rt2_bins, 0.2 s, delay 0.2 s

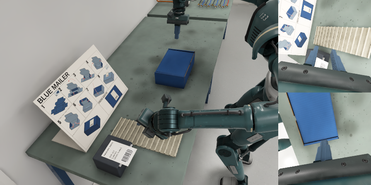R 511 -103 173, 0 21 -98, 100 1 0, 0. L 440 537 156, 57 -33 -75, -80 -1 -60, 36. Base. Camera 195 972 773, 37 -65 -67, -91 -40 -11

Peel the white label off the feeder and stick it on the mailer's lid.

0 128 128 128 128 128 128 255 122 162 123 134 109 133 171 128 128 128
